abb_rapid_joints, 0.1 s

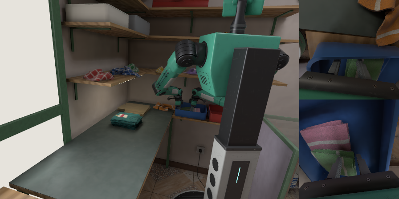R joints 30 0 -35 70 8 -78 -38, 671 -41 860, 32 3 -95, -89 34 -29, 40. L joints 49 14 -66 57 54 -59 -74, 707 68 838, 21 -23 -95, 90 -33 28, 40. Torso joints 824. Base. Camera -817 511 1387, 96 -9 -28, -8 -100 5
T_ROB_R: MoveAbsJ [29.9,0.3,-34.6,70.1,8.1,-78.1,-37.8], vmax, fine, tool0;
T_ROB_R: g_MoveTo 39.9;
T_ROB_L: MoveAbsJ [48.8,14.1,-66.5,57.1,53.7,-59.0,-73.5], vmax, fine, tool0;
T_ROB_L: g_MoveTo 40.1;
Set_torso [824.5];
Set_base [0.0,0.0,0.0];

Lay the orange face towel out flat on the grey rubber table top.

T_ROB_R: MoveAbsJ [29.8,0.6,-34.5,73.9,8.1,-81.2,-37.3], vmax, fine, tool0;
T_ROB_L: MoveAbsJ [49.2,16.2,-66.1,61.9,53.4,-61.5,-71.3], vmax, fine, tool0;
Set_base [0.0,-0.1,0.0];
